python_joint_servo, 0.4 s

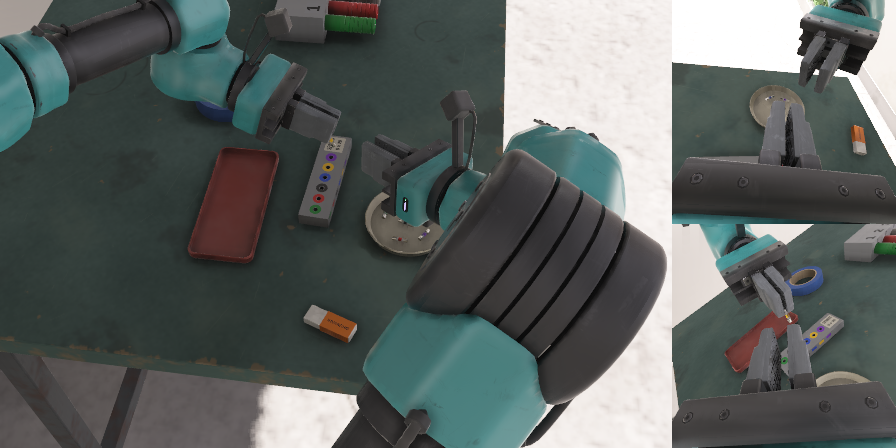R joints 21 40 88 79 61 57, 688 -304 140, 57 81 -16, 79 -59 -18, 11. L joints -22 74 39 59 71 83, 735 -233 137, -19 -94 -28, -98 18 6, 4. Camera 68 -380 804, 61 13 -78, 17 -99 -3
right.servo_j([0.368, 0.692, 1.535, 1.380, 1.070, 0.994])
right.gripper.move(0.011)
left.servo_j([-0.376, 1.288, 0.687, 1.022, 1.234, 1.454])
left.gripper.move(0.004)

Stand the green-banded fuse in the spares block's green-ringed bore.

right.servo_j([0.235, 0.563, 1.732, 1.284, 0.358, 1.387])
left.servo_j([-0.446, 1.297, 0.711, 0.570, 0.970, 1.729])
left.gripper.move(0.000)
